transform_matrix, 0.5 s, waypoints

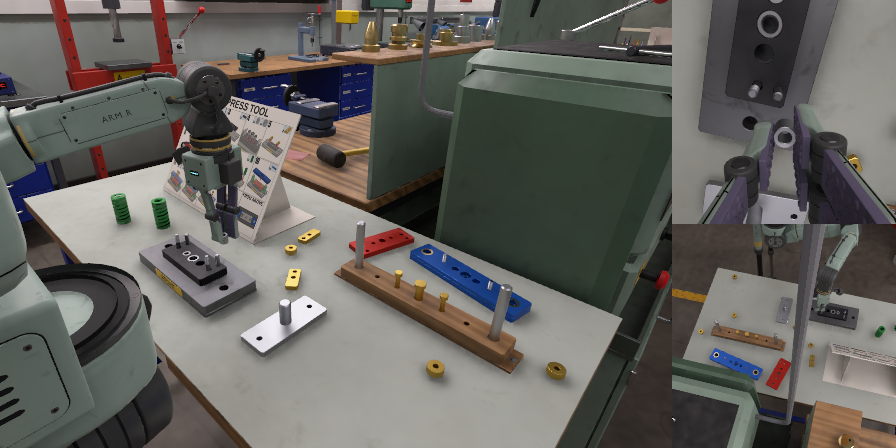R 542 284 120, 0 -1 -100, 97 23 0, 13. Base. Camera 198 -308 485, 65 60 -47, 68 -73 2
matrix: -0.229 0.973 0.003 0.542 0.973 0.229 -0.006 0.284 -0.007 0.001 -1.000 0.120; gripper: 0.013
base: 0.000 0.000 0.000

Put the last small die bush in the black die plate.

matrix: -0.250 0.968 -0.003 0.513 0.968 0.250 0.002 0.328 0.003 -0.003 -1.000 0.075; gripper: 0.000
